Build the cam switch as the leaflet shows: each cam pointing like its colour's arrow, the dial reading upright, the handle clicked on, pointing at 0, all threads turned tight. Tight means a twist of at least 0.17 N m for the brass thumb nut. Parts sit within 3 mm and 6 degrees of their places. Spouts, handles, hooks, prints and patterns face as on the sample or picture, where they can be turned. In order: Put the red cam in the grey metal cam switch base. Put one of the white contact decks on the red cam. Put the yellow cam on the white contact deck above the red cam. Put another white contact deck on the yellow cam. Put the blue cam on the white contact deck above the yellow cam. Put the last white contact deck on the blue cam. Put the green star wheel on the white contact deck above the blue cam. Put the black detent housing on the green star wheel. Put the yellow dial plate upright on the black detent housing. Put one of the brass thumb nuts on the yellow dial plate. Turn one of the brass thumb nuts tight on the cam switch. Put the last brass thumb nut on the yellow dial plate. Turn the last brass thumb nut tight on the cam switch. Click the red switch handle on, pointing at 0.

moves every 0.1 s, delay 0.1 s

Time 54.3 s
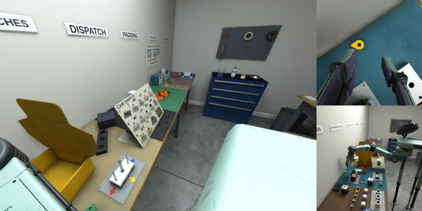C530 R322602250480594527581500558039e412555278

R486537506e494520499
R493525507
R497512505
hold
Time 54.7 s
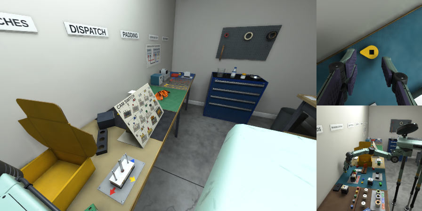C530 R315618250479594528578499562039e408564275

R500501501
hold
hold
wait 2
R500501500
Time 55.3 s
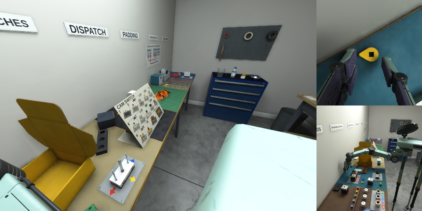C530 R315619251479594528578499562039e408565275

hold
hold
hold
R499504503
R497509505500499501500
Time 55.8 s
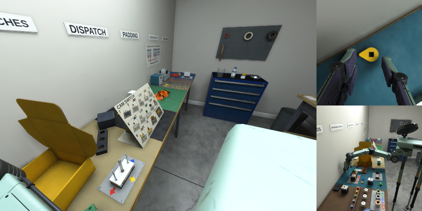C530 R315620251479594528578499562039e408565276

R497511505
R498509503
R499505502
hold
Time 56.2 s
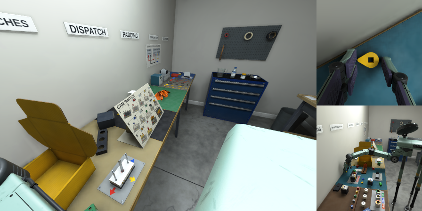C530 R314624253478593528578500563039e408567277

hold
R500500499500500500489
hold
hold
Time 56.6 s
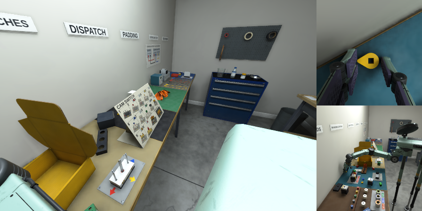C530 R314624253478593528578500563034e408567277

hold
hold
hold
R502492498
R504481495
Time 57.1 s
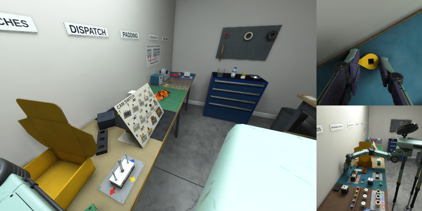C530 R314624252478593528578500563030e408567277

R508466491e504481498
R512455488499501500500e506474497
R517446490498504500500e509471499
R522443493497507501500e512471503
